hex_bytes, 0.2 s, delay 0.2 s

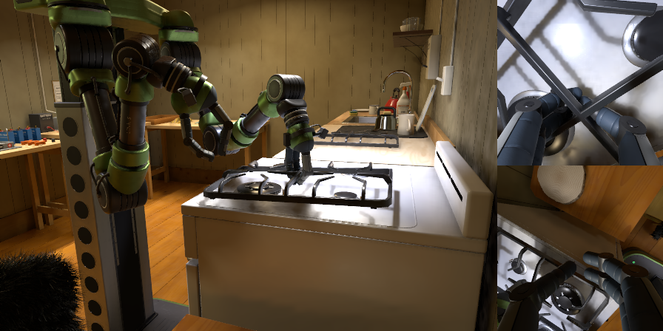R -72 132 717, 32 95 -3, -94 32 -14, 8, tips 0 -13 145, 12 12 146, -12 12 146. L 125 248 902, 2 98 18, 38 16 -91, 0, tips 0 5 142, 12 -6 143, -12 -4 144. Base. Camera 1205, -1 22 97, 100 3 0

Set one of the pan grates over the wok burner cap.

800800800800800800EE680080080080080080080080080080081A8A18067EB818FFF800800800800800800800800800800800800
